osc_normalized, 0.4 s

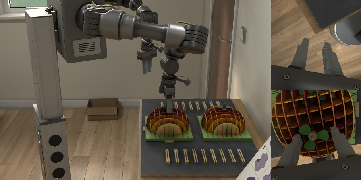R 390 -262 136, 0 0 -100, -38 -93 0, 54. L 454 115 185, 0 0 -100, -92 -40 0, 26. Base. Camera -353 -1663 888, 35 85 -39, 92 -39 -2

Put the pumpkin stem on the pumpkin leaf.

[-0.002, 0.001, 0.150, 0.000, 0.000, 0.000, 0.02, 0.000, 0.000, 0.000, 0.000, 0.000, 0.000, 0.53, 0.000, 0.000, 0.000]
